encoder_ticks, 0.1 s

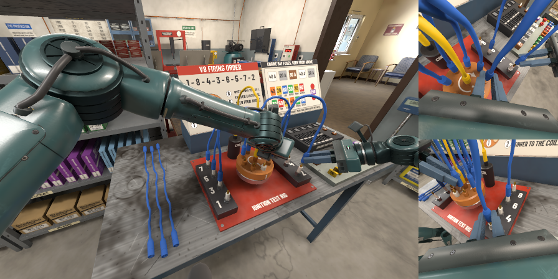R joints 86 85 -96 93 148 -51 -79, 488 -366 1007, 47 73 -50, 85 -53 1, 14. L joints 117 -13 -114 82 76 -39 71, 488 -229 1044, 54 -47 -70, -65 -76 0, 14. Torso joints 395. Base. Camera 118 -5 1342, 83 -4 -55, -5 -100 0
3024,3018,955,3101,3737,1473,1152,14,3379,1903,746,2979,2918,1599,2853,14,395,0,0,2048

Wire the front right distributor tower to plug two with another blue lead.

3018,3013,954,3093,3744,1470,1139,0,3374,1901,743,2978,2910,1601,2858,0,395,0,0,2048
